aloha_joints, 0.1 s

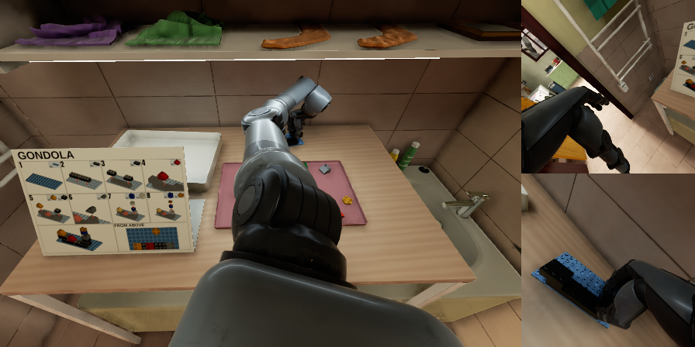R joints 39 67 130 41 -41 -64 -58, 142 -885 60, 1 0 -100, 57 -82 0, 26, tips 16 24 123, 25 66 125, 6 67 124, -14 43 57. L joints 73 58 -46 123 64 -98 72, 552 86 348, 0 0 -100, -100 0 0, 96, tips 17 13 122, 29 -106 123, 6 -107 125, -18 -107 121. Torso joints 677. Base. Head -75 45. Camera 72 -79 595, 19 -69 -70, -96 -27 0
[1.280, 1.018, -0.803, 2.142, 1.115, -1.713, 1.257, 1.00, 0.017, 0.013, 0.122, 0.029, -0.106, 0.123, 0.006, -0.107, 0.125, -0.018, -0.107, 0.121, 0.685, 1.167, 2.261, 0.708, -0.711, -1.117, -1.004, 0.27, 0.016, 0.024, 0.123, 0.025, 0.066, 0.125, 0.006, 0.067, 0.124, -0.014, 0.043, 0.057, 0.677, 0.000, 0.000, 0.000, -1.302, 0.779]

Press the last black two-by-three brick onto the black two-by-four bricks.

[1.280, 1.018, -0.803, 2.142, 1.115, -1.713, 1.257, 1.00, 0.017, 0.013, 0.122, 0.029, -0.106, 0.123, 0.006, -0.107, 0.125, -0.018, -0.107, 0.121, 0.694, 1.144, 2.246, 0.736, -0.706, -1.106, -0.981, 0.11, 0.020, 0.051, 0.114, 0.024, 0.050, 0.120, 0.006, 0.055, 0.120, -0.013, 0.042, 0.057, 0.677, 0.000, 0.000, 0.000, -1.302, 0.779]
